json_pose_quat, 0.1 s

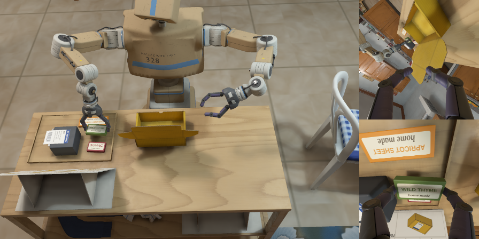R 484 -328 907, 24 -2 -97, 9 100 0, 93, tips 0 -55 147, 0 55 147. L 518 190 1083, 15 -90 -41, 65 40 -64, 28, tips 0 23 146, 0 -22 147. Base. Camera 1354 117 2163, -59 -3 -81, 1 100 -4
{"right": {"position": [0.484, -0.328, 0.907], "rotation": [0.124, 0.044, 0.991, -0.005], "gripper": 0.093, "thumb": [0.000, -0.055, 0.147], "index": [0.000, 0.055, 0.147]}, "left": {"position": [0.518, 0.190, 1.083], "rotation": [0.251, 0.257, 0.798, -0.484], "gripper": 0.028, "thumb": [0.000, 0.023, 0.146], "index": [0.000, -0.022, 0.147]}, "base": [0.000, 0.000, 0.000]}

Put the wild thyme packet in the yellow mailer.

{"right": {"position": [0.469, -0.295, 0.946], "rotation": [0.121, 0.026, 0.992, -0.007], "gripper": 0.078, "thumb": [0.000, -0.033, 0.146], "index": [0.000, 0.019, 0.144]}, "left": {"position": [0.517, 0.190, 1.083], "rotation": [0.251, 0.256, 0.798, -0.485]}}
